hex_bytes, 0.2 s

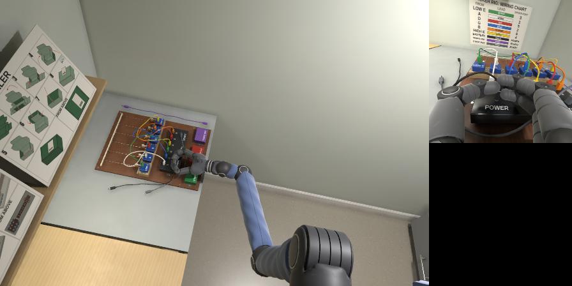R -30 1485 862, -94 21 26, 25 -10 96, 0, tips 0 -12 158, 15 3 160, -15 10 161. Base. Camera 1557, 10 83 55, 99 -12 0

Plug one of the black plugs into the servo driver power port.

7EE7EF80984E8067C1FFF800800800800800800800800800800800800
